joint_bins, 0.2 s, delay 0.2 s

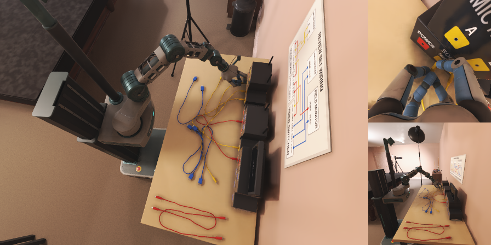R joints -70 36 57 78 25 12 119, 681 373 28, 63 -7 -77, -12 -99 0, 2, tips 0 -11 158, 35 0 159, 0 10 157, 7 0 142. Torso joints 575. Base. Camera 506 -336 1064, -13 36 -92, 99 11 -10

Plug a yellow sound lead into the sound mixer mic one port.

125 129 131 130 134 117 131 0 128 131 126 128 128 128 128 127 127 128 128 128 128 128 128 128
